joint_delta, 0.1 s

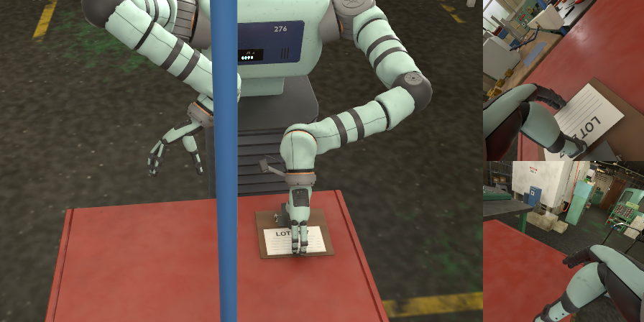R joints 126 57 -119 126 -142 115 -31, 478 -243 148, 44 -7 -90, -1 -100 7, 81, tips 13 -10 103, 17 86 105, 4 90 106. L joints 85 32 -80 91 66 -86 112, 572 3 19, 1 -3 -100, -100 1 -1, 63, tips 13 -5 105, 18 -77 105, 3 -84 105. Torso joints 200. Camera 1402 -209 909, -78 9 -63, 11 99 0

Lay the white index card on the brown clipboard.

Rt500500500i500504498m500499500 L500500500500500500500503t500501500i500495500m500499500
